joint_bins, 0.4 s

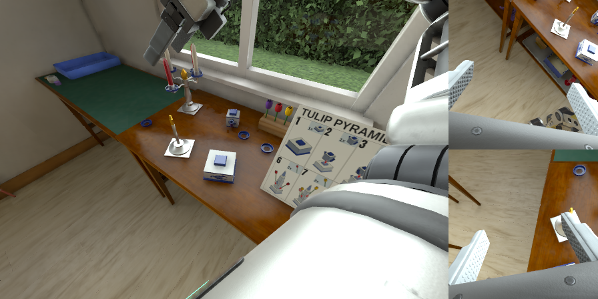R joints 137 60 -110 118 -68 52 16, 445 -133 422, 50 53 -68, 69 -72 -6, 85. L joints 72 126 -29 116 -36 80 -16, 258 372 490, 62 -40 -68, -48 -87 7, 110. Torso joints 460. Base. Head -33 48. Camera 106 -43 512, 56 -36 -74, -54 -84 0

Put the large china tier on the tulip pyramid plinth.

118 138 101 130 77 125 182 197 128 128 128 128 128 128 128 255 128 128 128 128 128 128
